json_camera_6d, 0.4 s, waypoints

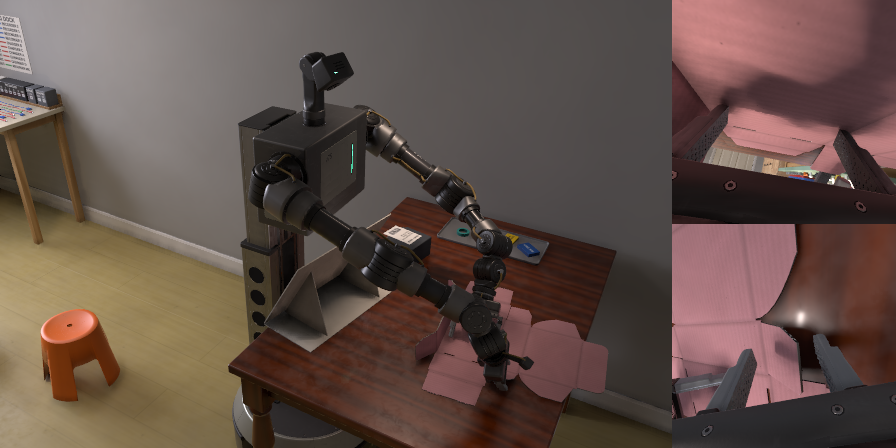R 445 397 1620, 40 57 72, -25 82 -51, 60. L 393 333 1772, -29 94 -18, 91 21 -35, 110. Base. Camera 1184, 1 -87 -50
{"right": {"position": [0.445, 0.397, 1.620], "rotation": [0.883, -0.024, -0.468, -0.248, 0.823, -0.511], "gripper": 0.060}, "left": {"position": [0.393, 0.333, 1.772], "rotation": [0.296, 0.266, 0.918, 0.911, 0.211, -0.355], "gripper": 0.110}, "base": [0.000, 0.000, 0.000]}

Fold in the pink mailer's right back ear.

{"right": {"position": [0.460, 0.367, 1.637], "rotation": [0.883, -0.030, -0.469, -0.243, 0.825, -0.510], "gripper": 0.060}, "left": {"position": [0.393, 0.343, 1.779], "rotation": [0.289, 0.246, 0.925, 0.911, 0.227, -0.345], "gripper": 0.110}, "base": [0.000, 0.000, 0.000]}
